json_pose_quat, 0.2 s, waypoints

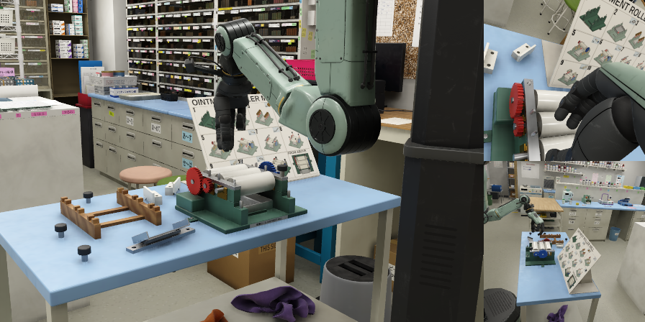R 379 -217 191, -6 10 -99, 44 -89 -12, 39, tips 19 27 148, 31 85 150, 8 86 150, -14 48 79. Base. Camera -135 867 420, 39 -89 -22, -92 -40 2
{"arm": {"position": [0.379, -0.217, 0.191], "rotation": [0.056, -0.973, -0.225, 0.016], "gripper": 0.039, "thumb": [0.019, 0.027, 0.148], "index": [0.031, 0.085, 0.150], "middle": [0.008, 0.086, 0.150], "ring": [-0.014, 0.048, 0.079]}, "base": [0.000, 0.000, 0.000]}

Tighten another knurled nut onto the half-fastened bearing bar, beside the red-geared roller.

{"arm": {"position": [0.423, -0.175, 0.191], "rotation": [0.049, -0.957, -0.284, 0.012], "thumb": [0.019, 0.027, 0.149], "index": [0.031, 0.086, 0.150], "middle": [0.007, 0.086, 0.150]}}
